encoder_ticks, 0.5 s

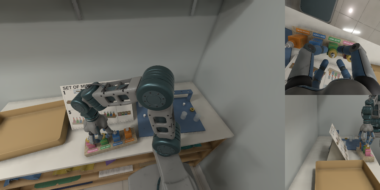R joints -3 -65 7 114 0 59 1, 354 313 134, 0 0 -100, 41 91 0, 46, tips 0 -32 157, 32 0 157, 0 33 158, -32 0 158. Torso joints 543. Base. Camera 21 149 718, 71 -13 -70, -18 -98 0
2019,1313,2123,3345,2047,2723,2064,46,0,-32,157,32,0,157,0,33,158,-32,0,158,543,0,0,2048

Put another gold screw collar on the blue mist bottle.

2145,1286,1958,3464,2052,2770,1991,46,0,-33,157,32,0,157,0,33,158,-33,0,158,543,0,0,2048
